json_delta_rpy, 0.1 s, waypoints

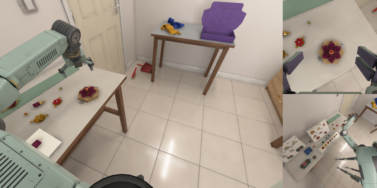R 873 56 181, 42 11 -90, 26 -97 0, 120. Base. Camera 231 -32 567, 66 -28 -70, -39 -92 0

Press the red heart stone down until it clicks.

{"done": true}
